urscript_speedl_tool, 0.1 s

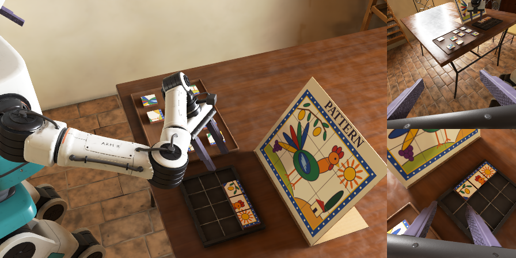R 74 995 838, 46 84 -28, -52 0 -85, 66. L -597 828 1228, 82 55 -14, -18 2 -98, 128. Camera 1066, 0 72 69, 100 0 0

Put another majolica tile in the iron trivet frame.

speedl(in_tool([-0.129, -0.107, -0.077, 0.70, 0.02, -1.11]), a=5) # right
rq_move(124) # right
speedl(in_tool([0.000, 0.000, 0.000, 0.00, 0.00, 0.00]), a=5) # left
rq_move(0) # left
